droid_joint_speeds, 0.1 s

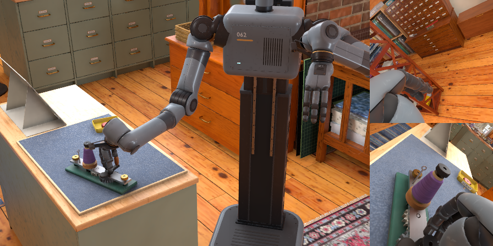R joints 24 10 22 68 -31 -112 117, 476 -502 84, 0 0 -100, -78 -63 0, 19, tips 16 29 123, 25 65 125, 6 65 124, -13 41 58. L joints 41 64 -19 130 57 -98 54, 557 214 429, 0 1 -100, -100 1 0, 96, tips 17 13 122, 29 -106 123, 6 -107 125, -18 -107 121. Torso joints 723. Base. Camera 1976 253 1094, -85 -26 -45, -27 96 -3

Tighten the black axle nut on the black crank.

[-0.46, 0.06, -0.42, 0.60, 0.11, 0.28, -0.78, 0.79, -0.004, -0.025, 0.002, 0.000, 0.015, 0.000, 0.000, 0.014, 0.001, 0.000, 0.000, 0.000, 0.03, 0.00, 0.01, 0.00, 0.02, -0.03, 0.00, 0.00, 0.000, 0.000, 0.000, 0.000, 0.000, 0.000, 0.000, 0.000, 0.000, 0.000, 0.000, 0.000, -0.011, 0.000, 0.000, 0.00]
